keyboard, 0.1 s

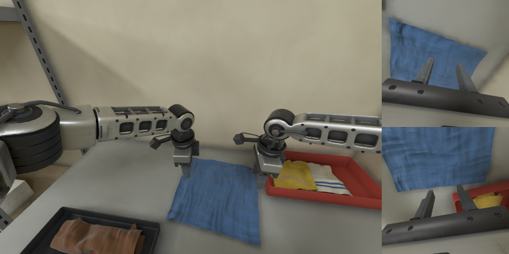R 211 410 358, -3 100 8, 16 -7 98, 49. L -11 411 404, 9 99 13, 11 -14 98, 48. Base. Head -6 32. Camera 512, 0 52 85, 100 0 0

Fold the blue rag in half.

R> f1 k1 L> f1
